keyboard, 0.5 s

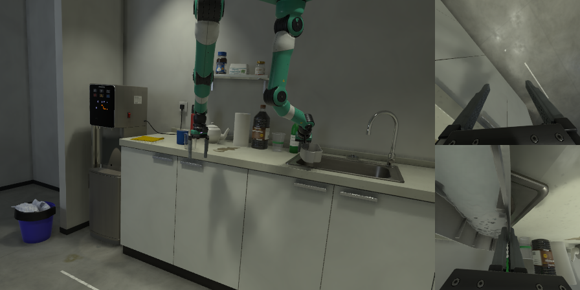R 480 266 1589, 15 70 70, -98 -1 22, 3. L -83 320 1504, 0 100 0, -86 0 -51, 80. Base. Camera 1242, 1 17 99, 100 -6 0

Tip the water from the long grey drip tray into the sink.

R> d40 f2 s11 e8 x3
